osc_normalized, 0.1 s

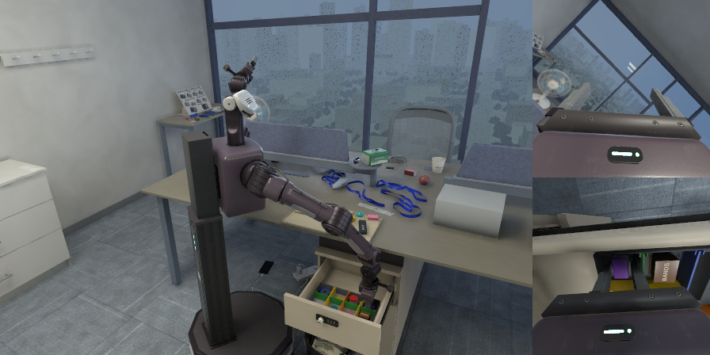R 487 -360 23, 9 6 -99, -81 -58 -11, 34. L 295 441 999, 56 77 30, 46 -60 65, 110. Base. Camera -390 -1376 1179, 35 86 -38, 92 -40 -5

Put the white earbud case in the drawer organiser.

[-0.004, 0.002, 0.033, 0.000, 0.000, 0.000, 0.38, 0.000, 0.000, 0.000, 0.000, 0.000, 0.000, -1.00, 0.000, 0.000, 0.000]
